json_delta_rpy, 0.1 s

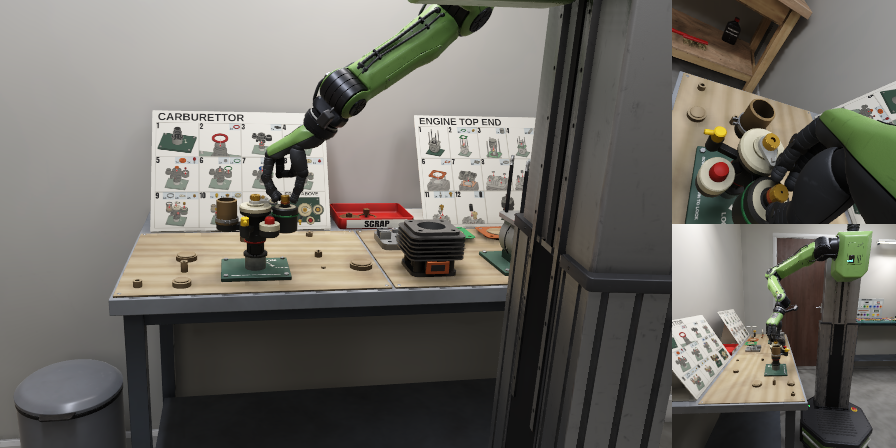R 290 -406 149, 0 -2 -100, 93 -36 1, 19, tips 14 30 124, 24 63 125, 6 64 125, -10 40 65. Base. Camera 220 719 414, -2 -96 -27, -100 1 4

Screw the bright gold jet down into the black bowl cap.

{"arm": {"position": {"x": 0.0, "y": 0.1, "z": 0.6}, "rotation": {"roll": -0.4, "pitch": 0.3, "yaw": 5.5}, "grip": 0.12, "thumb": {"thumb_x": 0.4, "thumb_y": 2.4, "thumb_z": 0.0}, "index": {"index_x": 0.0, "index_y": -1.5, "index_z": 0.0}, "middle": {"middle_x": -0.1, "middle_y": -2.5, "middle_z": -0.1}}}
